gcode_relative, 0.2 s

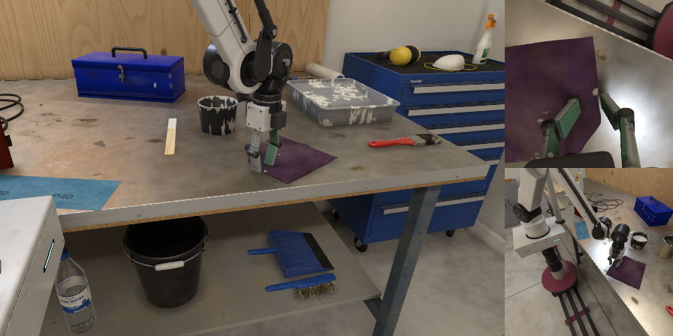R 563 359 891, 0 0 -100, -85 -52 0, 36. Base. Camera 322 -373 1290, 25 85 -47, 96 -26 3

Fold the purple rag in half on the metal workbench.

G91 G1 X0.0 Y0.0 Z0.0 A0.0 B-0.1 C-0.1 S26.9
